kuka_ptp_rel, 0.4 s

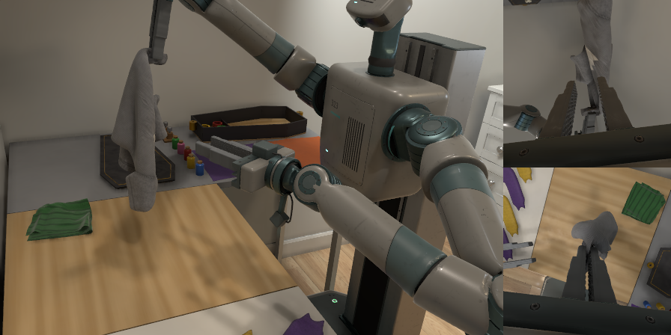R joints 127 26 -84 85 -64 99 -122, 580 -79 1212, 21 17 -96, 16 -98 -14, 5. L joints 64 65 -60 140 -130 15 36, 513 81 1059, 45 -89 0, 89 45 0, 32. Torso joints 554. Base. Camera 804 915 1423, -38 -82 -42, -92 40 6

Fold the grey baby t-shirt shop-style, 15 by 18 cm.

R: PTP_REL {A1 -0.01, A2 0.05, A3 0.00, A4 0.21, A5 -0.01, A6 -0.08, A7 0.13}
R: GRIP(0.0)
L: PTP_REL {A1 2.50, A2 -9.41, A3 -3.64, A4 -5.13, A5 -0.90, A6 1.40, A7 -1.55}
SET_torso({t1 0.8})
